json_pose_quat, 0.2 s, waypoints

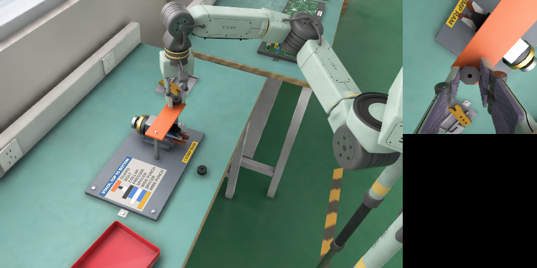R 739 -6 147, 0 0 -100, 73 68 0, 27. Base. Camera 344 685 806, 28 -64 -71, -89 -46 6
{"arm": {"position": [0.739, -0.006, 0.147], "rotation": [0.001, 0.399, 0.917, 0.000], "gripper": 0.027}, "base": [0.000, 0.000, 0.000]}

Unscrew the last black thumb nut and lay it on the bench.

{"arm": {"position": [0.738, -0.005, 0.147], "rotation": [0.001, 0.139, 0.990, 0.000], "gripper": 0.019}}
